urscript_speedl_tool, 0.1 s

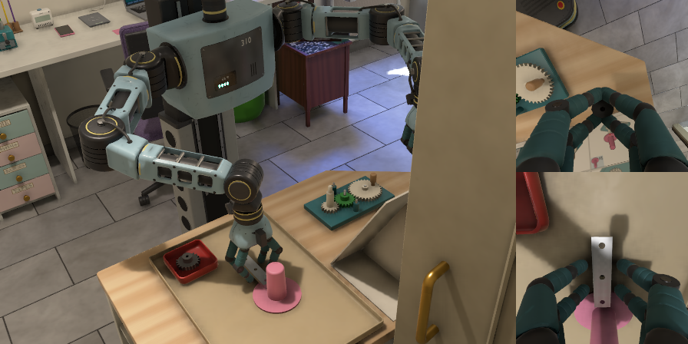R -66 841 873, 2 100 -4, 85 0 53, 34, tips 18 -25 131, 19 26 131, -19 24 131, -19 -25 131. L 344 760 1151, 0 100 0, 98 0 20, 0, tips 19 3 130, 19 -4 129, -19 -7 131, -19 6 131. Base. Camera 862, -4 56 83, 100 7 0

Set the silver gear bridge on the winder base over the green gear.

speedl(in_tool([-0.001, 0.004, 0.010, 0.00, 0.00, 0.00]), a=5) # right
rq_move(177) # right
set_thumb([0.000, 0.000, 0.000]) # right
set_index([0.000, 0.000, 0.000]) # right
set_middle([0.000, 0.000, 0.000]) # right
set_ring([0.000, 0.000, 0.000]) # right
speedl(in_tool([0.000, 0.000, 0.000, 0.00, 0.00, 0.00]), a=5) # left
rq_move(255) # left
set_thumb([0.000, 0.000, 0.000]) # left
set_index([0.000, 0.000, 0.000]) # left
set_middle([0.000, 0.000, 0.000]) # left
set_ring([0.000, 0.000, 0.000]) # left
set_base([0.000, 0.000, 0.00])
